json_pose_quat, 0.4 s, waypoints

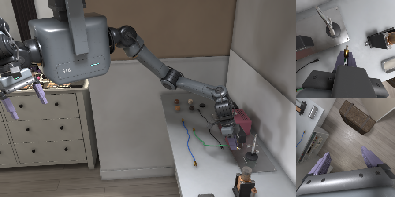R 357 -278 539, 23 17 -96, 30 -95 -10, 94. L 539 558 139, 30 18 -94, 51 -86 0, 13. Base. Camera 1224 -344 962, -76 46 -46, 53 85 -3
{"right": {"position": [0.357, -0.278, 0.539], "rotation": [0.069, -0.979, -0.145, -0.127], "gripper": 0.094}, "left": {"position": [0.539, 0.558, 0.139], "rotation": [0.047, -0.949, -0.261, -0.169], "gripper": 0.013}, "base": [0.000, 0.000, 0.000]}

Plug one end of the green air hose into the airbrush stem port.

{"right": {"position": [0.357, -0.277, 0.539]}, "left": {"position": [0.540, 0.574, 0.134], "rotation": [0.068, -0.905, -0.387, -0.160], "gripper": 0.000}}
